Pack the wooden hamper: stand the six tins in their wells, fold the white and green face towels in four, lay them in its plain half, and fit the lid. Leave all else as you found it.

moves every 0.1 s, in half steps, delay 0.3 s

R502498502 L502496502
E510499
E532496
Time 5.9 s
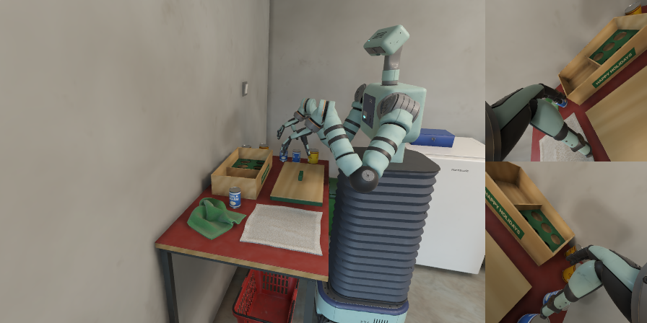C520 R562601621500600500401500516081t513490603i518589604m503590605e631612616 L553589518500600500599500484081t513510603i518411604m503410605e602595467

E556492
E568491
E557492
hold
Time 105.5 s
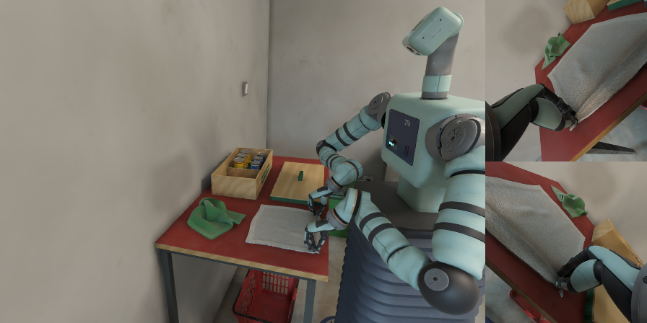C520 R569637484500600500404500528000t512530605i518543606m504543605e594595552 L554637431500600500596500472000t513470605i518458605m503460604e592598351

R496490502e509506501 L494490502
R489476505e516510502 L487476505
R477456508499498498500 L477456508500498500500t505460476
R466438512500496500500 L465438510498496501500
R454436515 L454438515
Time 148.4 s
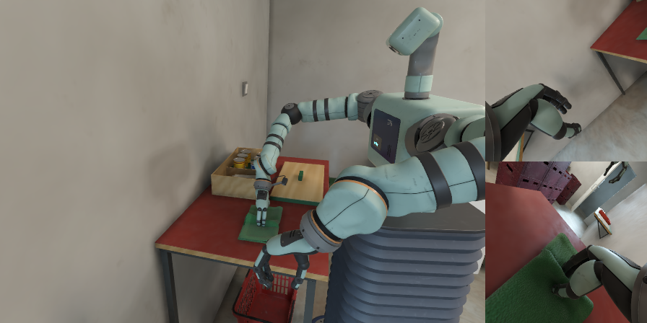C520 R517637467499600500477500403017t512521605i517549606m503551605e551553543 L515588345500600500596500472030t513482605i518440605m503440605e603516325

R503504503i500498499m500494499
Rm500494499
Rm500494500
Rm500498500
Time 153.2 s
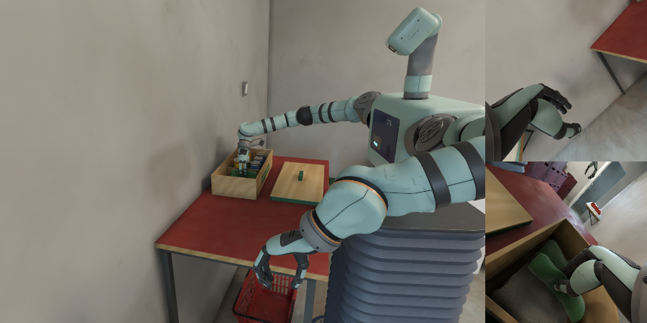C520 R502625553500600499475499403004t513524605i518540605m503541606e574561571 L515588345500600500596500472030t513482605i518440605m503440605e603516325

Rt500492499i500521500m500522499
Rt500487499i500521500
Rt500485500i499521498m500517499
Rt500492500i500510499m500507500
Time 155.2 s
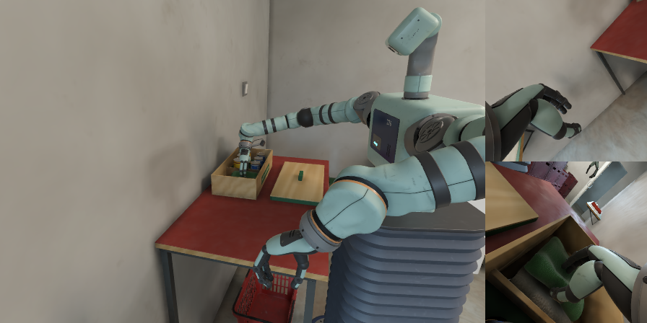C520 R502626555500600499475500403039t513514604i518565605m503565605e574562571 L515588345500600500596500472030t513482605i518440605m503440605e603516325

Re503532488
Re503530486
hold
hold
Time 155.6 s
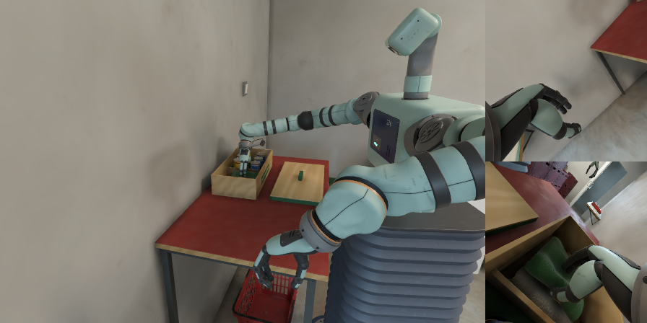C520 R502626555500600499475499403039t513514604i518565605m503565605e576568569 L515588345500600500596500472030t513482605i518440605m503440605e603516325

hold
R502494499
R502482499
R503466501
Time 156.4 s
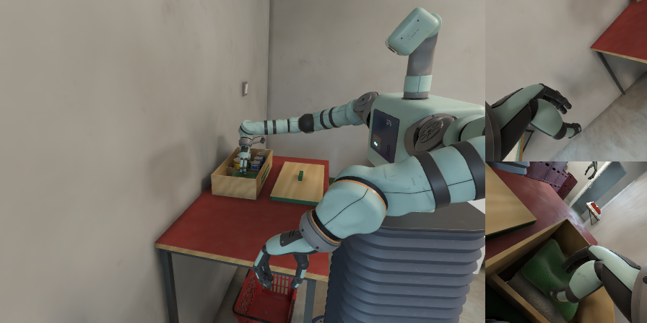C520 R502619555500600500474500403039t513514604i518565605m503565605e577567570 L515588345500600500596500472030t513482605i518440605m503440605e603516325

R565450505502502510500t500483500i500517500m500517500
R594476505503502516500t500483499i500514499m500517500
R607490506503500516500i500510499
R610496507504500515500i500505499
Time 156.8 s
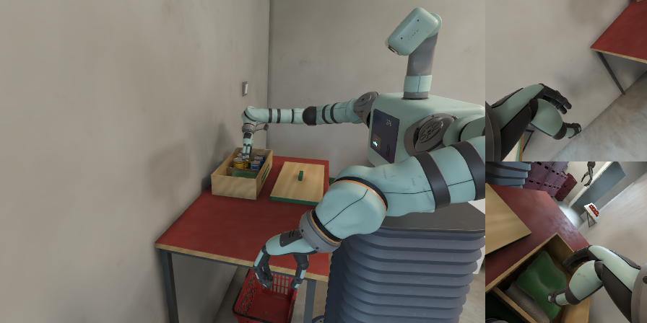C520 R509604556496600502474501404065t512501605i518579606m503578605e587561579 L515589345500600500596500472030t513482605i518440605m503440605e603516325

R609500505504500515500
R608500504503500516500
R601500502503500516500e612444506
R597502502504500514500e611486496
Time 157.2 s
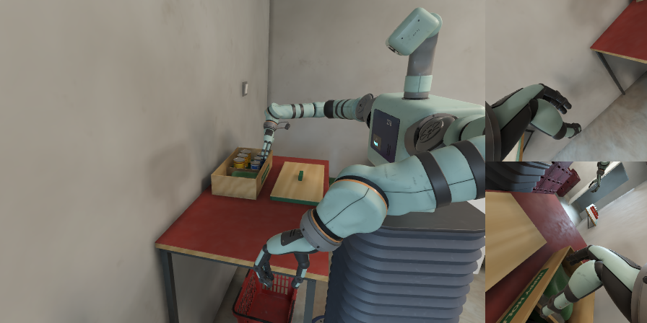C520 R533603557483598506473501404081t512490603i518588604m503589605e615552589 L515588345500600500596500472030t513482605i518440605m503440605e603516325

R599504503504500514500e622522485
R603506508503500518500e634544468
R596524511504502515500
R580546509505502511500
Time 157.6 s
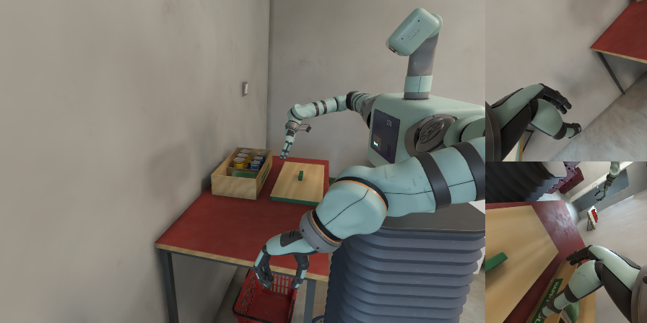C520 R554603557471595508473500404081t512490603i518589604m503589605e640548588 L515588345500600500596500472030t513482605i518440605m503440605e603516325

R550550505
R519540503
R503524501
hold
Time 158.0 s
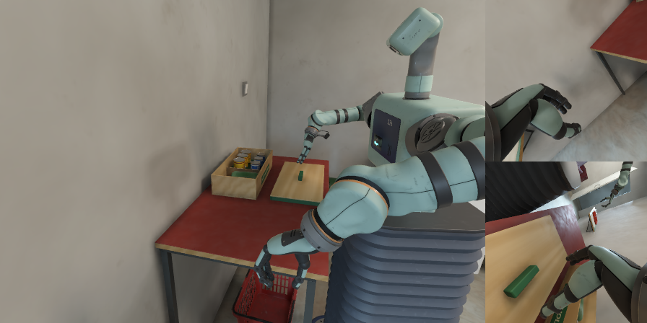C520 R570611559462592511472500404081t512490603i518589604m503589605e661558579 L516588345500600500596500472030t513482605i518440605m503440605e603516325

hold
hold
R503498501
Rm500498500
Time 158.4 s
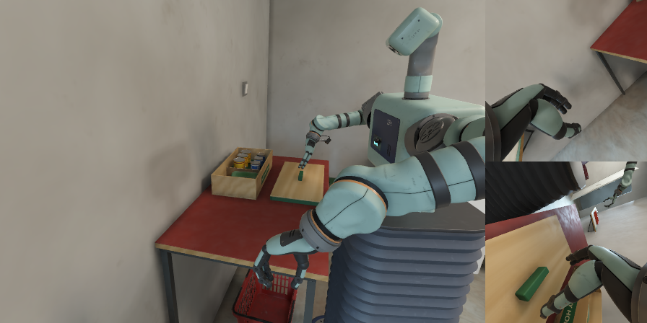C520 R570615559463592511472500404081t512490603i518589604m503589605e662560579 L515588345500600500596500472030t513482605i518440605m503440605e603516325

Ri498500500m500483498
Ri496500500m500459486
Ri495500500m501452465
Rm502466461
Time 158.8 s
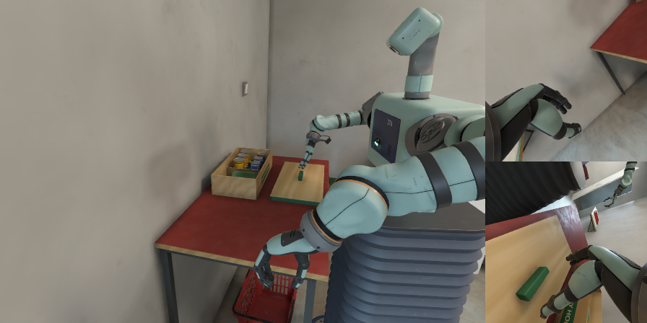C520 R571615559463592511472500404081t512490603i518589604m503588605e662560579 L515588345500600500596500472030t513482605i518440605m503440605e603516325

Rm502486471
hold
Rm500500496
Ri500499500
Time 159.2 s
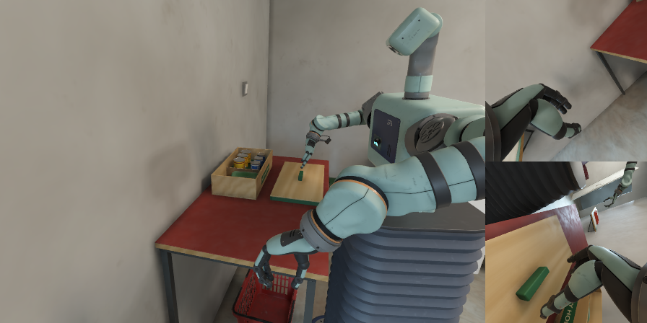C520 R570615559463592511472500404060t512490603i513587604m505537567e662560579 L515588345500600500596500472030t513482605i518440605m503440605e603516325

R502508504t500502501i500497501
R501522506i500501500
R501540508
R501556508
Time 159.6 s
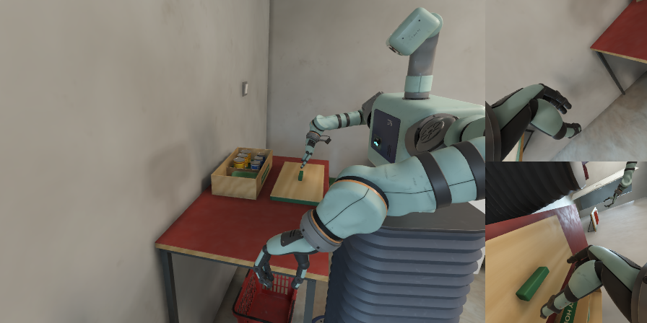C520 R571616559463592511472500404058t512490603i513584605m505537563e662560579 L515588345500600500596500472030t513482605i518440605m503440605e603516325

R501552506
R502538504
R503522501501500502500
hold
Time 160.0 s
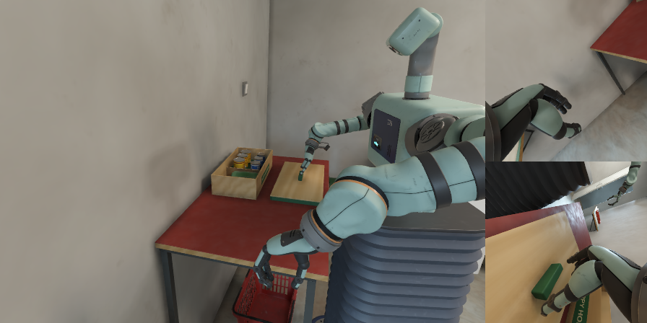C520 R571627561463592511472500404057t513492604i513586605m505537563e661567577 L515588345500600500596500472030t513482605i518440605m503440605e603516325

hold
Rt500502500
R500498500t500507500i500499500
Ri500499500
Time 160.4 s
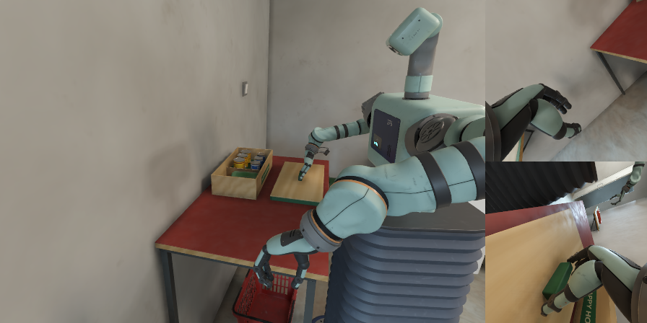C520 R571630561462592511472500404057t513492604i513587605m505537563e661570576 L515588345500600500596500472030t513482605i518440605m503440605e603516325

Rt500506500i500501500
Rt500506500
Rt500512501i500491502m500500499
Rt501526500i501474503m500500497
Rt502540494i502459499
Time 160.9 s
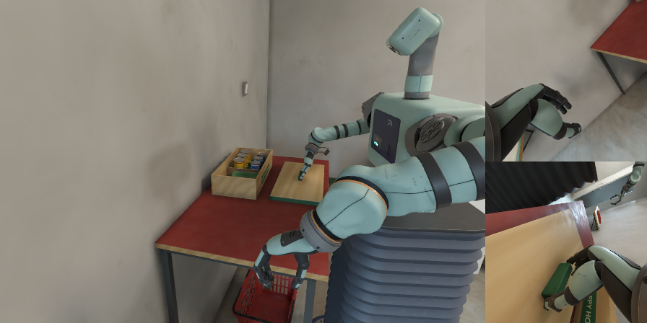C520 R571630561462592511472500404049t513499604i513585605m505537563e661570576 L515588345500600500596500472030t513482605i518440605m503440605e603516325

Rt503543493i503460498m500500497
Rt503546492i503464498m500500497
Rt503544493i503465498
Ri502465498m500500497
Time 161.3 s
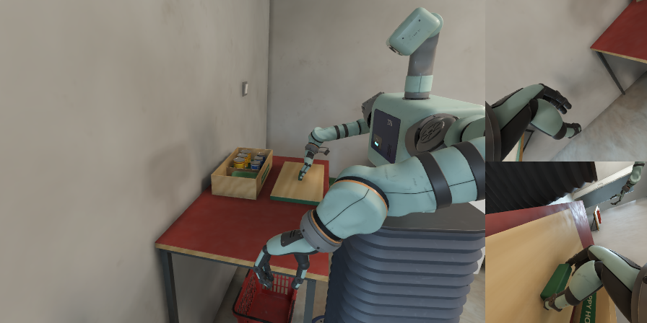C520 R571630561462592511472500404047t513498604i512578607m505537560e661570576 L515588345500600500596500472030t513482605i518440605m503440605e603516325

Ri501465498
hold
R500488500i502465498m501500498
R501474502
R501452502
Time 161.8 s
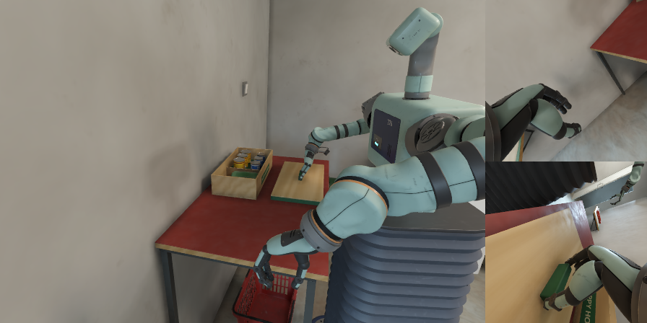C520 R571630561462592511472500404047t513498604i513578607m505537556e661570576 L515588345500600500596500472030t513482605i518440605m503440605e603516325

R499430498t501544493i502466498m500501498
R501418497t501545492
R502418499t502546491i502469497
R496424502t503535485i506467478
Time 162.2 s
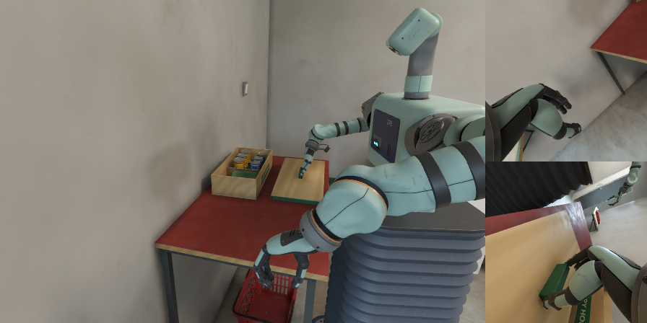C520 R571624561462592511472500404045t514499605i513576607m506537554e661566577 L515588345500600500596500472030t513482605i518440605m503440605e603516325

R490426502t504530485i506472477
R474444505t499487505i499501500m500499510
R476474506t500491505i500498501
Rt501492505i500497501
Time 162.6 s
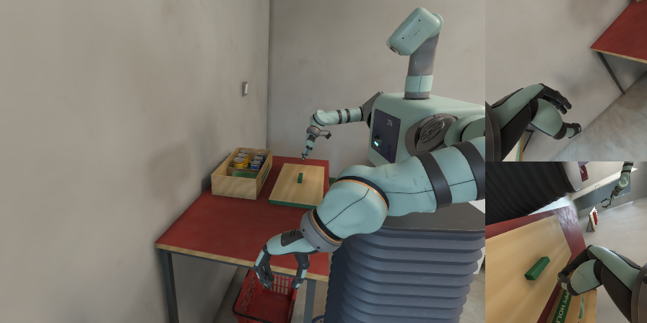C520 R570607561462592511472500404000t514538599i515544606m506538553e662556580 L515588345500600500596500472030t513482605i518440605m503440605e603516325

Rt500499502i500496499
Rt500504500
R503500497t500497500i499507500
R503508492t500491499i498513500
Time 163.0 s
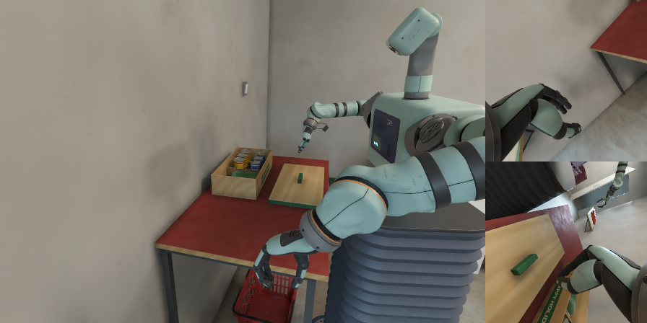C520 R566600562462592511472500404000t513532604i514544606m506537562e659552582 L515588345500600500596500472030t513482605i518440605m503440605e603516325

R503522488t500485500i498519501
R505534481t500482500i499519500
R507540475t500481500i500519500
R508544473t500481500i500518499
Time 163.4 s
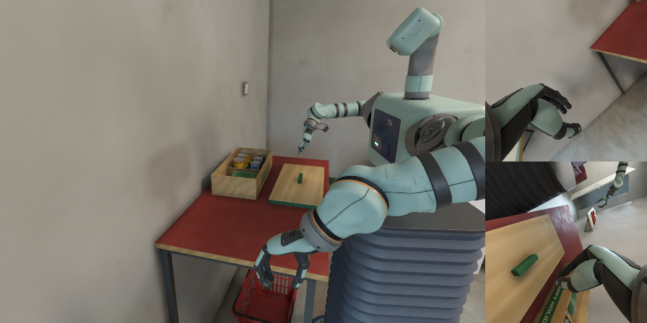C520 R567602561462592511472500404003t512528604i513550605m506537563e659554581 L515588345500600500596500472030t513482605i518440605m503440605e603516325

R505538476t500481500i500518500
R504528483t500481499i500517499
R504516489i501512498
Rt501493498
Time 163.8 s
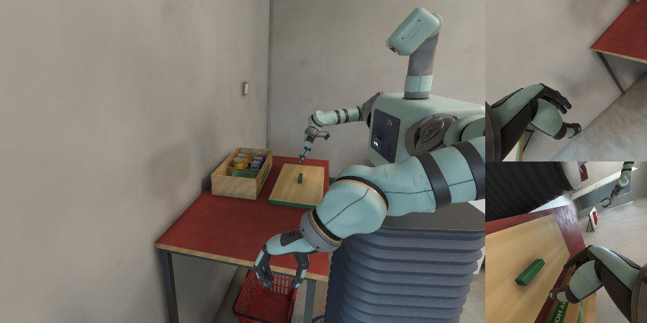C520 R568611555462592511472500404037t512506605i512574606m506537563e659558581 L515588345500600500596500472030t513482605i518440605m503440605e603516325

hold
R500498500
Rt500499500
hold
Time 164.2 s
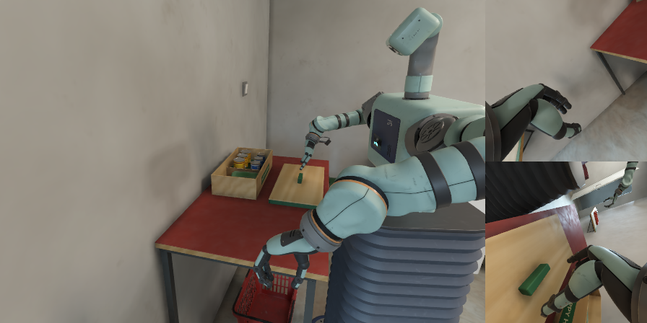C520 R568615553462592511472500404060t513491603i513588604m506537563e659559580 L515588345500600500596500472030t513482605i518440605m503440605e603516325

hold
R503512501499500498500t500503501i500498501
R503528501
R503546501
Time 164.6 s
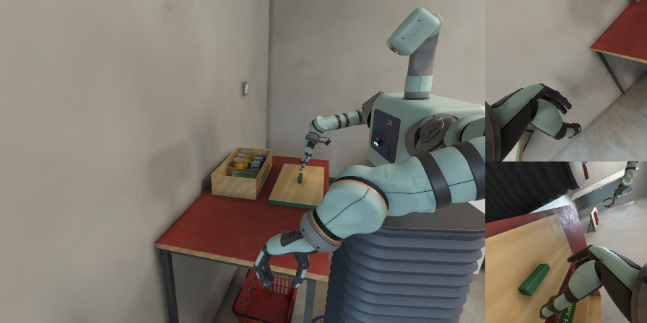C520 R568615553462592511472500404061t513489603i513589604m506537563e659560580 L515588345500600500596500472030t513482605i518440605m503440605e603516325

R503558501t500501500
R502550499
R502534499
R502516499
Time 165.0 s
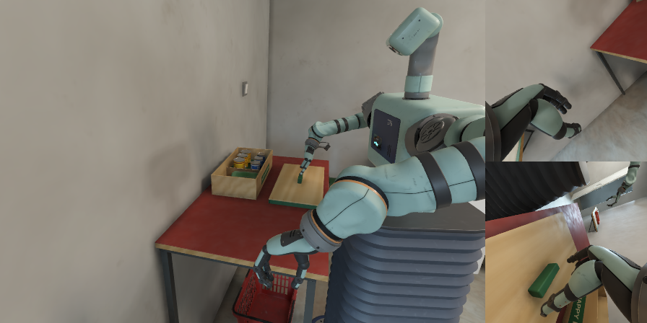C520 R569625554463592511472500404058t513492604i513587605m506537563e658565579 L515588345500600500596500472030t513482605i518440605m503440605e603516325

hold
hold
Rt500506501i500495501
Rt500508501i500493501
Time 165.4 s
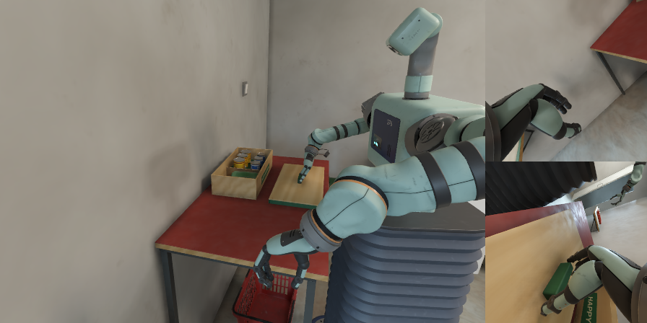C520 R569630553463592511472500404058t513492604i513587605m506537563e658569578 L515588345500600500596500472030t513482605i518440605m503440605e603516325

hold
Rt500505500i500501500
Rt499504500
R501498502t500501500
Rt500513501i500483502m500500499
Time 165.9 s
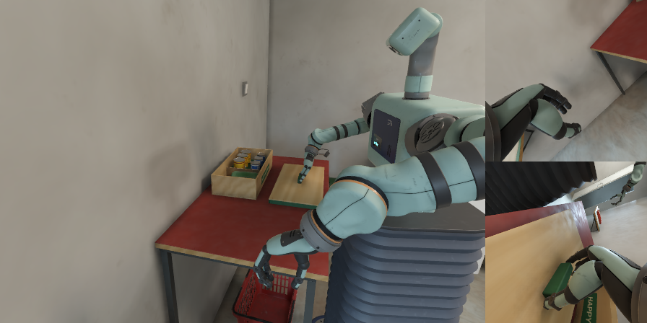C520 R569630553463592511472500404047t513500605i513582605m506537563e658569578 L515588345500600500596500472030t513482605i518440605m503440605e603516325

Rt501529498i501467500m500500497
Rt502541493i502456495
Rm500500497
Rt503542492i503462494m500500497
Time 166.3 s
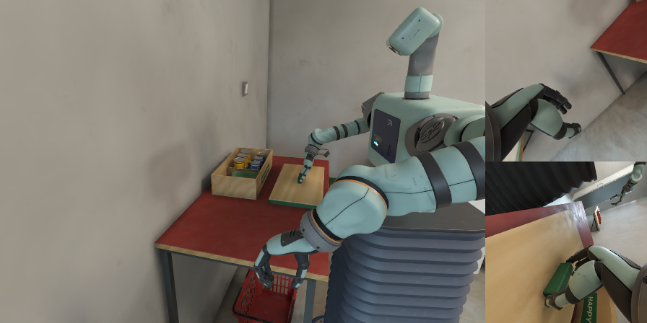C520 R569630553463592511472500404044t513502605i513579606m506537562e658569578 L515588345500600500596500472030t513482605i518440605m503440605e603516325

hold
Rm500500497
R500494500
R500482500
R502466499t503541492m500500498
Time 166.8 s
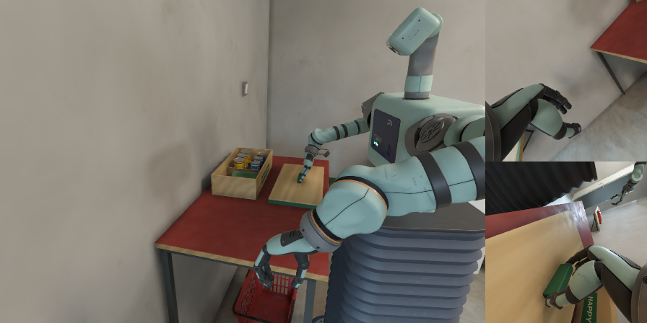C520 R569630554463592511472500404043t512502605i513578606m506537558e658569578 L515588345500600500596500472030t513482605i518440605m503440605e603516325

R502446499
R502426499
R502418499i502461494m500500498
R499418498
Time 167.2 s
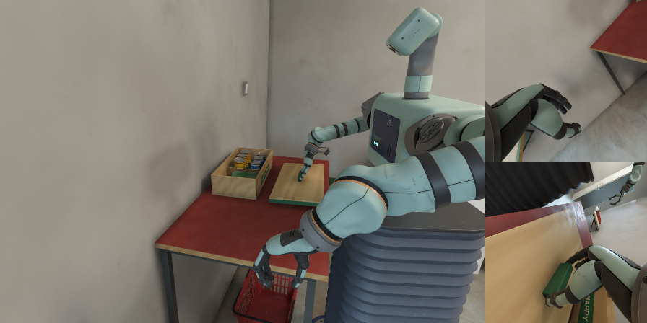C520 R569625554463592511472500404043t513503605i513578606m506537555e659564579 L515588345500600500596500472030t513482605i518440605m503440605e603516325

R496420500
R486426504
R460448513
R435472521498498501500
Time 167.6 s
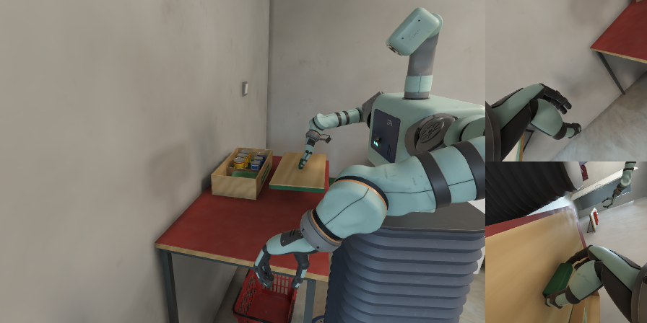C520 R569608553463592511472500404043t513502605i512578606m506537553e659554581 L515588345500600500596500472030t513482605i518440605m503440605e603516325

R422486525
R418494527e415470526
R418496527e415470519
R420496526501500502500e417484514
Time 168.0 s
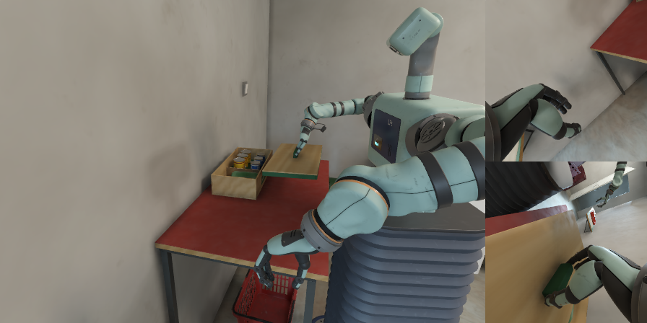C520 R558599557463592510473499404043t513502605i511578606m506537553e646549587 L515588345500600500596500472030t513482605i518440605m503440605e603516325

R422494525e421506508 Le500498500
R420494526
R420496526
R420496526501498502500t500541492m500501500
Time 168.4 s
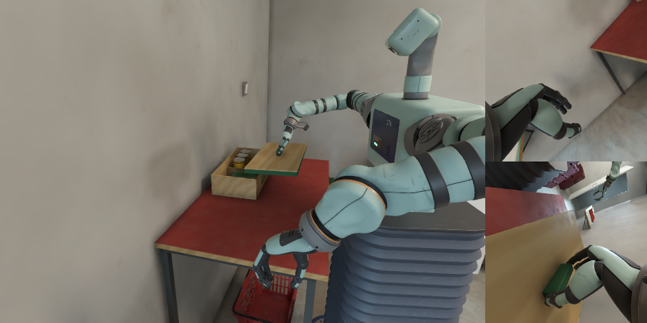C520 R539599563463593510473499404043t513502605i511578606m506537553e628545590 L515588345500600500596500472030t513482605i518440605m503440605e603516325

R419496524
R418498522
R424500522
R435504517
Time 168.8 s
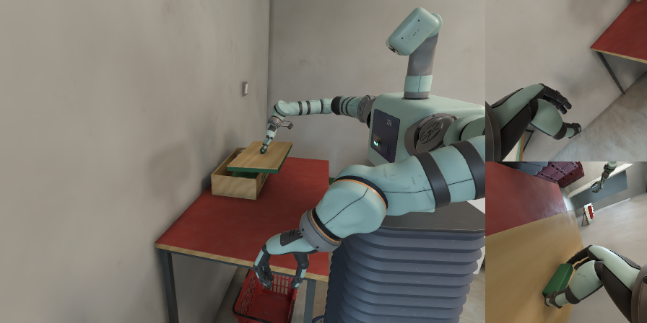C520 R521599569463592509474499403043t513502605i511578606m506538553e611555588 L515588345500600500596500472030t513482605i518440605m503440605e603516325

R460512508
R486518502
R499512498
hold
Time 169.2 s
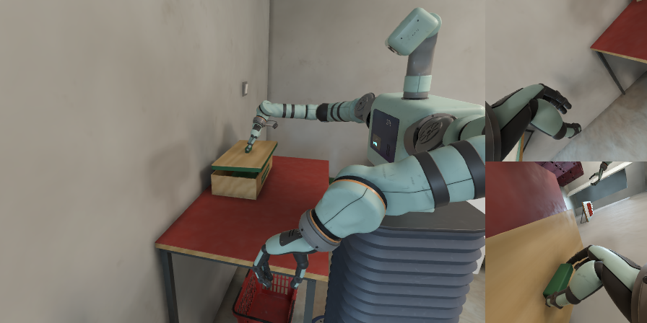C520 R505600574463592509474499403043t512503605i511578606m506538553e596561583 L515588345500600500596500472030t513482605i518440605m503440605e603516325

hold
hold
hold
hold
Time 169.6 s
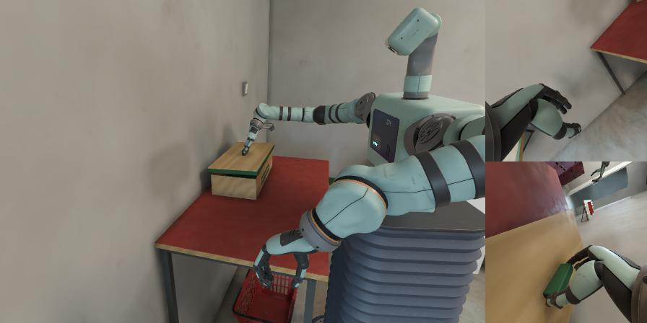C520 R504603574463592509474499403043t512503605i511578606m506538553e596562583 L515588345500600500596500472030t513482605i518440605m503440605e603516325

R502496499
R501498502502498499500
R500502500
R502506499
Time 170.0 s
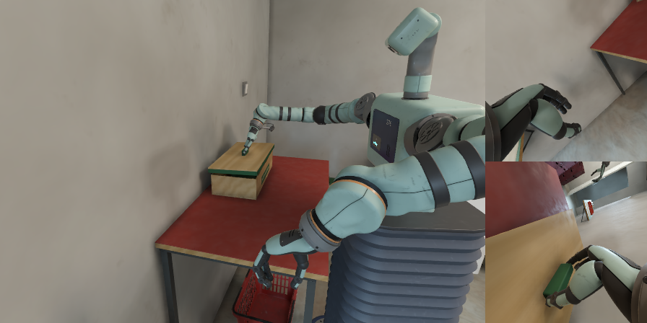C520 R504603574463592509474499403043t512503605i511578606m506538553e596562583 L515588345500600500596500472030t513482605i518440605m503440605e603516325

R502506499
R502506499
R504504500
R506504499
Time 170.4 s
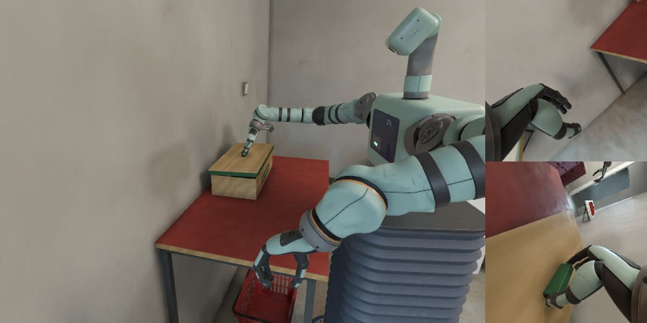C520 R504605574463592510475500403043t512503605i511578606m506538553e595563582 L515588345500600500596500472030t513482605i518440605m503440605e603516325

R506504498
R506506498
R504506498
R504506498
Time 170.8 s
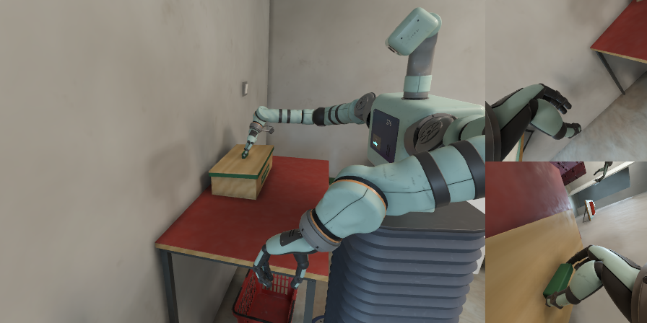C520 R504607574463592510475500403043t512503605i511578606m506538553e595564582 L515588345500600500596500472030t513482605i518440605m503440605e603516325

R504506498
R502506499
R502506499
R502506499
